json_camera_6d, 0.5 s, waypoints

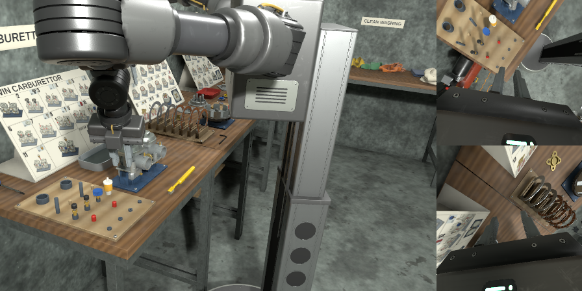R -356 -248 1430, 9 84 53, 86 -34 39, 48. L -223 34 839, -7 73 68, 100 5 5, 20. Base. Camera 1428, 6 -92 -40
{"right": {"position": [-0.356, -0.248, 1.430], "rotation": [-0.506, -0.420, 0.753, 0.857, -0.338, 0.388], "gripper": 0.048}, "left": {"position": [-0.223, 0.034, 0.839], "rotation": [0.003, -0.685, 0.728, 0.998, 0.053, 0.046], "gripper": 0.020}, "base": [0.000, 0.000, 0.000]}

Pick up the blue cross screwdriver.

{"right": {"position": [-0.357, -0.247, 1.429], "rotation": [-0.507, -0.420, 0.753, 0.857, -0.339, 0.388], "gripper": 0.048}, "left": {"position": [-0.223, 0.035, 0.839], "rotation": [0.003, -0.686, 0.728, 0.998, 0.052, 0.045], "gripper": 0.020}, "base": [0.035, 0.005, 0.296]}
